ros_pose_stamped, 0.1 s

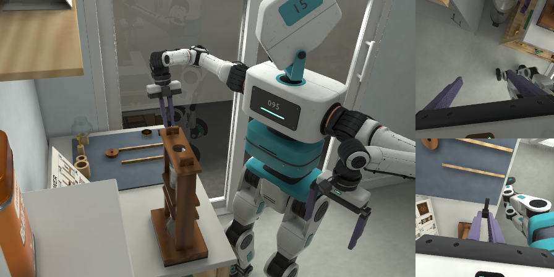R 284 -394 240, 5 28 -96, -91 41 7, 17. L 329 369 267, 0 0 -100, 0 -100 0, 128. Base. Camera 1129 647 1042, -60 -58 -54, -72 69 5
right_pose: {position: {x: 0.2841, y: -0.3936, z: 0.2403}, orientation: {x: -0.534, y: 0.833, z: 0.105, w: 0.098}}
right_gripper: {position: 0.0168}
left_pose: {position: {x: 0.3290, y: 0.3691, z: 0.2668}, orientation: {x: -1.000, y: 0.000, z: 0.000, w: 0.000}}
left_gripper: {position: 0.1280}
base: {forward: 0.0000, left: 0.0000, turn_left: 0.000}

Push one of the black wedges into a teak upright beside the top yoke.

right_pose: {position: {x: 0.3048, y: -0.3524, z: 0.2673}, orientation: {x: -0.530, y: 0.836, z: 0.106, w: 0.098}}
right_gripper: {position: 0.0001}
left_pose: {position: {x: 0.3292, y: 0.3693, z: 0.2669}, orientation: {x: -1.000, y: 0.000, z: 0.000, w: 0.000}}
